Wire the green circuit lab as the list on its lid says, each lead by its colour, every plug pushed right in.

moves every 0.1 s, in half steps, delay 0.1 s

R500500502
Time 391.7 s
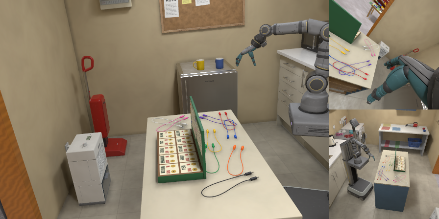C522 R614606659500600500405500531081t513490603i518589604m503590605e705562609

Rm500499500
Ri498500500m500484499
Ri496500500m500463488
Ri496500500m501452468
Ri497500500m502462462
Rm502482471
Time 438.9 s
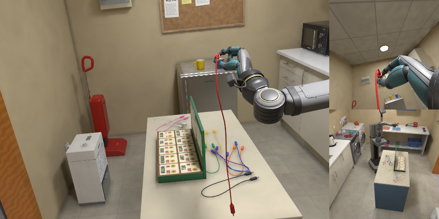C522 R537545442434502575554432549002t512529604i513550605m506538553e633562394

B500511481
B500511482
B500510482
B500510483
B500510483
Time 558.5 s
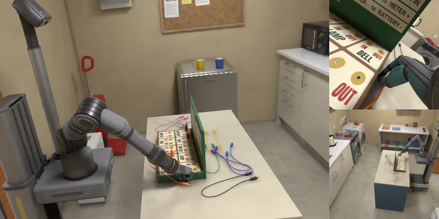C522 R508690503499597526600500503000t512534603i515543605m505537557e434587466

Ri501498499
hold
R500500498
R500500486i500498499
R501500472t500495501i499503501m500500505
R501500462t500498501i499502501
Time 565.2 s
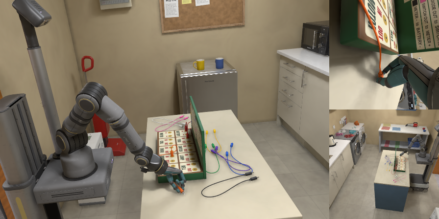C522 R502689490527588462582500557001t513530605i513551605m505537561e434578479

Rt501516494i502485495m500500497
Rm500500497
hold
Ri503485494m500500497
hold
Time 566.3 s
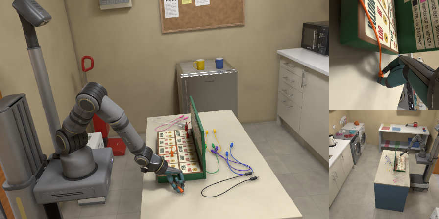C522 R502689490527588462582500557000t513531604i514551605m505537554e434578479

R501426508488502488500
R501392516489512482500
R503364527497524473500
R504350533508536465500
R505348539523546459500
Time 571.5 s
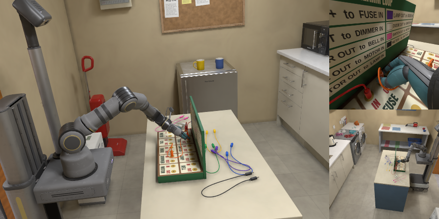C522 R518676577564571530537506407001t513531604i514551605m505538552e452599527

hold
hold
R500502498
R500504498
hold
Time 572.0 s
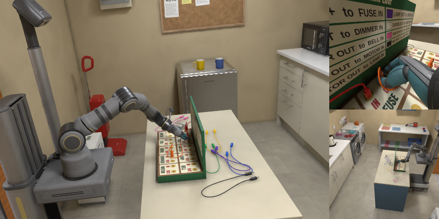C522 R517676577564571530537506407001t513531604i514551605m505538552e453599527

hold
hold
R500504500
R500506500
R500510500
R500512498
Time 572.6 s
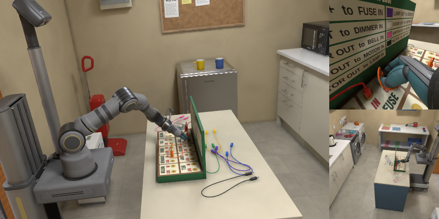C522 R517677577564571530537506407001t514531604i514551605m505538552e453600527

R500514498
R500516498
R500520498
R500522500
R500522500
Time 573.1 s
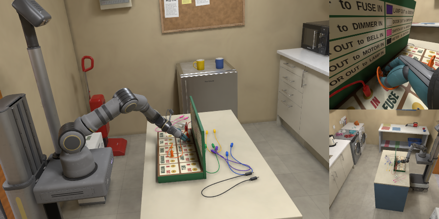C522 R517679577565570530536506407001t515531604i514550605m505538552e453601528

R500520498
R500520498
R500520498
hold
hold
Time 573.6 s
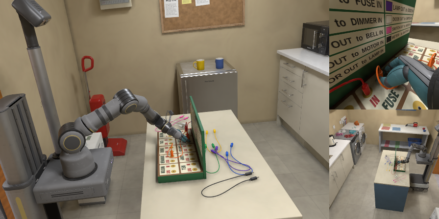C522 R517680577565570530537505407001t516531604i515550605m505538552e453602528

R500506498500500502500t498516494i501486495
R499498496500500500500t497510496i500491497m500499502
R499492496t497498499i499501500m500498506
R497488495t497489500i499508501m500499508
R484482489t497489500i499510500m500500506
R472474485t498489500i499509500m500500503
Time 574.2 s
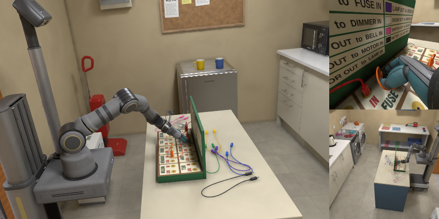C522 R517679577565570530537505407007t514525604i513554605m505536559e453601528

R472466485498498498500t499495500i499504500m500500502
R480454486497496493500m500500502e489466482
R488430476486486489500i500499500
R489408458469478489500
R484402426448468493500
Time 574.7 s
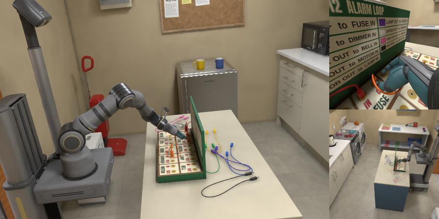C522 R513671574566569530540501408017t513518604i513560605m505536562e451594525

R479414399431464498500
R476434378422464507500t500501500
R476450368416466514500
R475468364417468522500
R475480362418472530500
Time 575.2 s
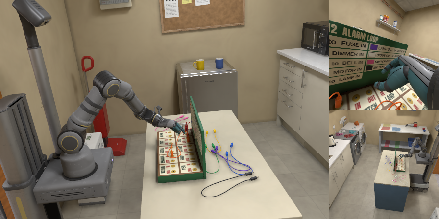C522 R509657556561578514559467426017t513519604i513560605m505536562e440577515

R473490359419474537500
R474496356420476541500
R473498351425476546500
R472498347431478549500
R470500343436480552500
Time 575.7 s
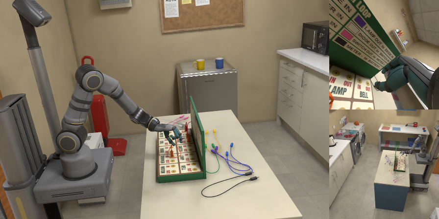C522 R502655525539588474581454465017t513519604i513560605m505536562e426567508

R470504343442484553500
R472514343448488554500
R474526345452490555500
R475542352456494555500
R477552364459496552500
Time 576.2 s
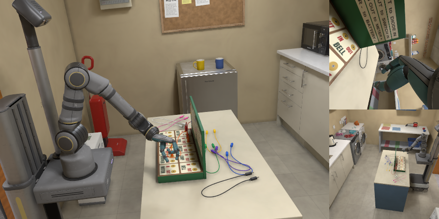C522 R496657494512583445597477487017t513519604i513560605m505536562e416563504

R480550391464498543500
R485538422474498532500
R492522454484500520500
Re515506486
hold
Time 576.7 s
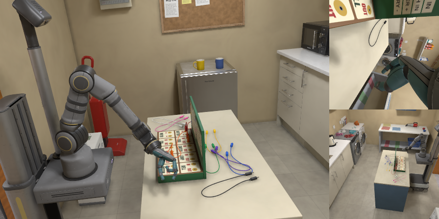C522 R492665476494571430600499491017t513519604i513560605m505536562e422566500

hold
hold
hold
hold
B500493499
B499482499
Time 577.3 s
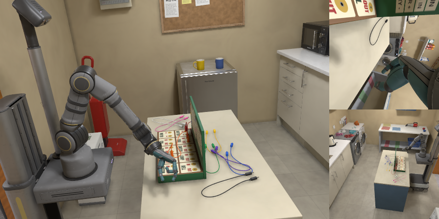C522 R492665476493571430600500491017t513519604i513560605m505536562e423566499

B498468498
B497456497
B496446495
B496439495
B495434495
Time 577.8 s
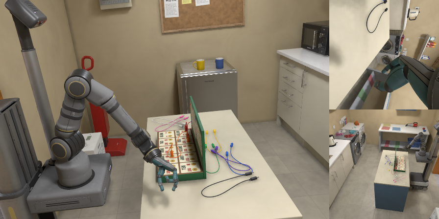C522 R491665458493571430599500490017t513519604i513560605m505536562e423566481

B495433495
B495434495
B496439495
B497447496
B498457497
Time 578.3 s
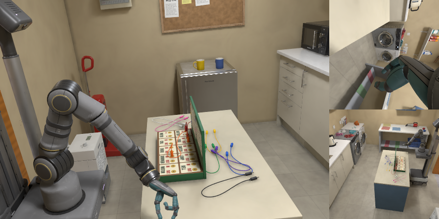C522 R490665422491571430599500488017t513519604i513560605m505536562e422566447

B498469498
B499482498
B499493500
R501500504 B500496505
B500494513
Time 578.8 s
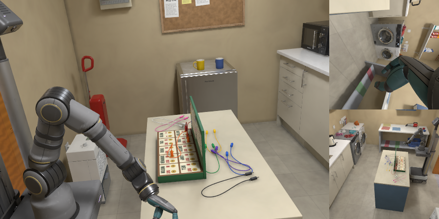C522 R490665407491571430599500487017t513519604i513560605m505536562e422566433

B500489520
B500484527
B501480534
B501477541
B501473548
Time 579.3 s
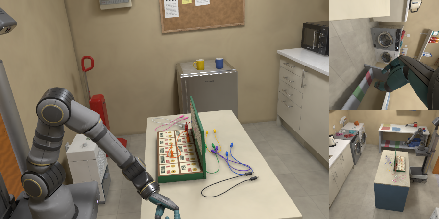C522 R492665410496571429600500495017t513519604i513560605m505536562e423566430

B501469554
B502466559
B502464564
B503461570
B503458575
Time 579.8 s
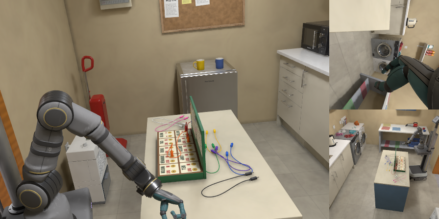C522 R498665416510571430599500514017t513519604i513560605m505536562e426566422

B503455578
B503454581
B504452584
B504451587
B504450589
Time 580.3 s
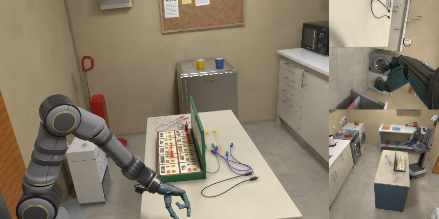C522 R503665426529571436591500541017t513519604i513560605m505536562e433566413

B504450590
B504449590
B504449590
B504449590
B504450588
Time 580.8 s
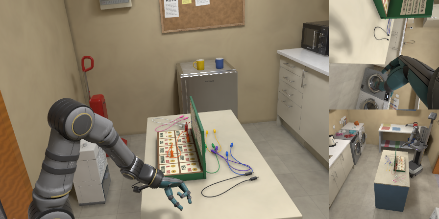C522 R505665440548571448574500568017t513519604i513560605m505536562e443566405

B504451586
B504453584
B504455581
B503457577
B503459572
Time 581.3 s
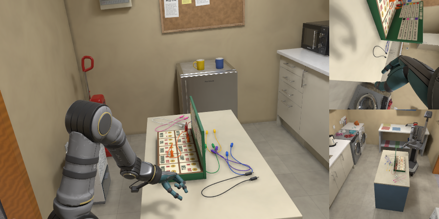C522 R504665453561571465550500587017t513519604i513560605m505536562e455566400

B502461568
B502464563
B502467558
B502471552
B501475545
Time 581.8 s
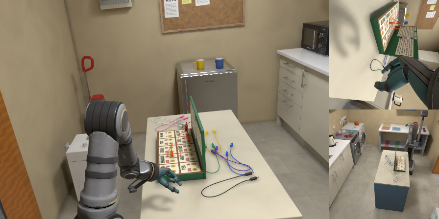C522 R500665461567571479530500595017t513519604i513560605m505536562e464566400

B501478538
B500482532
B500486525
B500490518
B500494510
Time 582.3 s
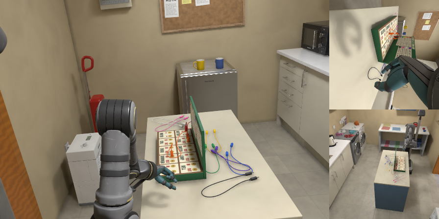C522 R497665467570571489515500599017t513519604i513560605m505536562e470566400

B500497504
B500495500
B500488500
B500479500
B500470500
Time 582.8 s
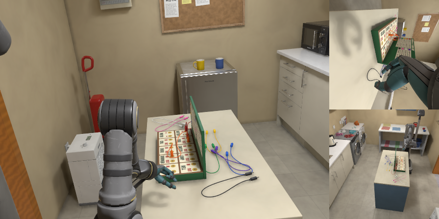C522 R498665468570571490513500599017t513519604i513560605m505536562e473566400

B500463500
B500456501
B500450501
B500444501
B500439501
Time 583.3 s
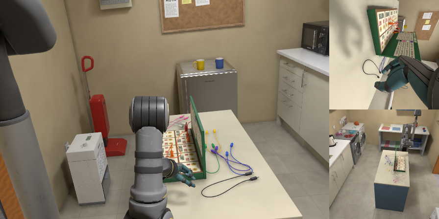C522 R517665468570571491513500599017t513519604i513560605m505536562e492566401

B500435501
B500431501
B500428501
B500425501
B500424501
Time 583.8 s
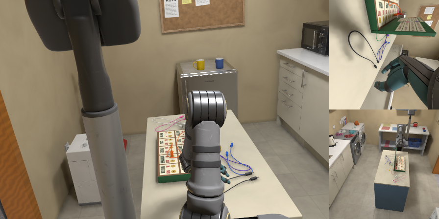C522 R551665469570571491513500599017t513519604i513560605m505536562e526566402

R502500500 B500423501
B501424501
B501425501
B500428501
B500430501
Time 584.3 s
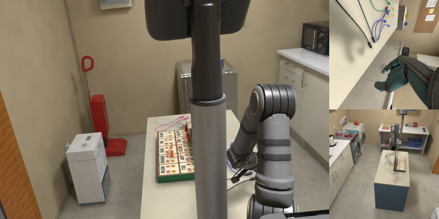C522 R590665471570571491512500599017t513519604i513560605m505536562e564566403

B500434501
B500439501
B500444501
B500450501
B500456500
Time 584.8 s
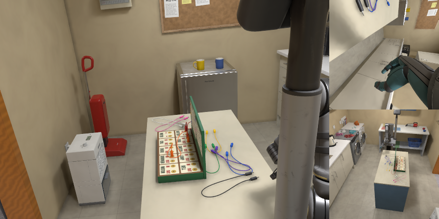C522 R622665472570571491512500599017t513519604i513560605m505536562e597566404

B500463500
B500471500
B500479501
B500486500
B500493501
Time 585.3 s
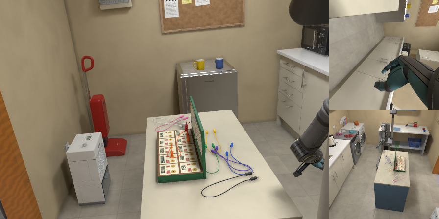C522 R639665473570571491512500599017t513519604i513560605m505536562e615566405

B500497503
B500496509
B500491517
B500486525
B500482531
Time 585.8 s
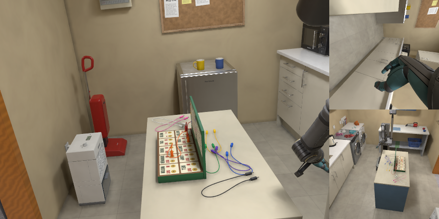C522 R640665473570571493510500600017t513519604i513560605m505536562e617566405

B501478538
B501474544
B501471551
B502468557
B502465563
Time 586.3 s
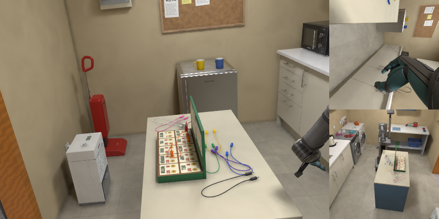C522 R636665478571571503496500600017t513519604i513560605m505536562e623566407

B502462567
B502459572
B503456576
B504454580
B504453583
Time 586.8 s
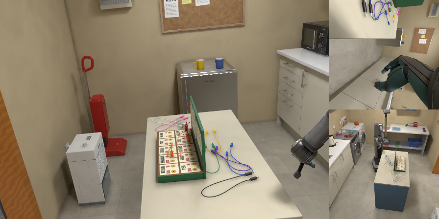C522 R628665483568571520471500596017t513519604i513560605m505536562e632566412

B504452586
B504450588
B504449589
B504449590
B504449590
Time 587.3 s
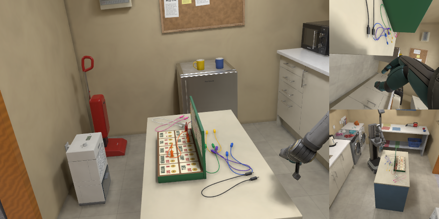C522 R615665488559571540444500583017t513519604i513560605m505536562e641566421

B504449590
B504450589
B504451587
B504452585
B504453582
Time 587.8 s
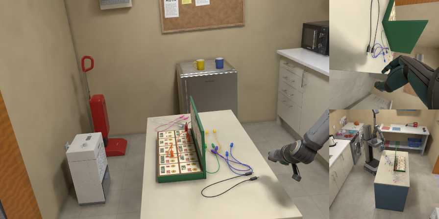C522 R602665488543571556421500561017t513519604i513560605m505536562e647566432

B504455579
B503458575
B502460571
B502463566
B502466561
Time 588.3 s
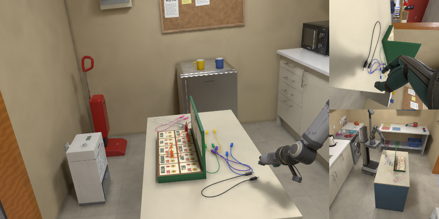C522 R590665485526571566407500537017t513519604i513560605m505536562e649566443

B502469555
B501472549
B501476542
B501480536
B501484529
